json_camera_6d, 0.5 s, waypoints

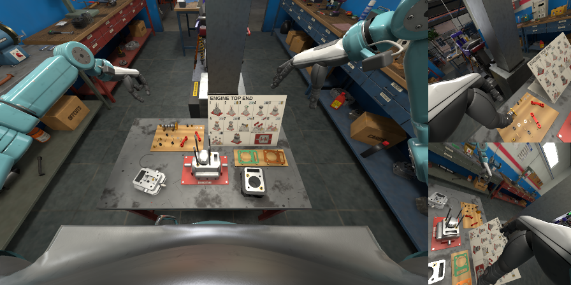R 217 -134 392, 0 57 82, -64 -63 44, 96, tips 15 -12 123, 21 106 124, 4 106 125. L -287 -195 590, 29 63 72, -27 78 -57, 20, tips 15 -21 125, 15 -68 126, 6 -44 74. Base. Head 0 55. Camera 739, 0 -57 -82
{"right": {"position": [0.217, -0.134, 0.392], "rotation": [-0.766, 0.529, -0.365, -0.642, -0.627, 0.441], "gripper": 0.096, "thumb": [0.015, -0.012, 0.123], "index": [0.021, 0.106, 0.124], "middle": [0.004, 0.106, 0.125]}, "left": {"position": [-0.287, -0.195, 0.590], "rotation": [0.918, 0.034, -0.395, -0.273, 0.778, -0.567], "gripper": 0.020, "thumb": [0.015, -0.021, 0.125], "index": [0.015, -0.068, 0.126], "middle": [0.006, -0.044, 0.074]}, "base": [0.000, 0.000, 0.000], "head": [0.001, 0.959]}

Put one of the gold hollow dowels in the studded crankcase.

{"right": {"position": [0.218, -0.164, 0.346], "rotation": [-0.568, 0.677, -0.469, -0.823, -0.466, 0.324], "gripper": 0.096, "thumb": [0.015, -0.012, 0.123], "index": [0.021, 0.106, 0.124], "middle": [0.004, 0.106, 0.125]}, "left": {"position": [-0.336, -0.224, 0.613], "rotation": [0.870, 0.045, -0.492, -0.344, 0.769, -0.539], "gripper": 0.000, "thumb": [0.016, -0.041, 0.120], "index": [0.018, -0.049, 0.120], "middle": [0.006, -0.044, 0.072]}, "base": [0.000, 0.000, 0.000], "head": [-0.001, 0.960]}
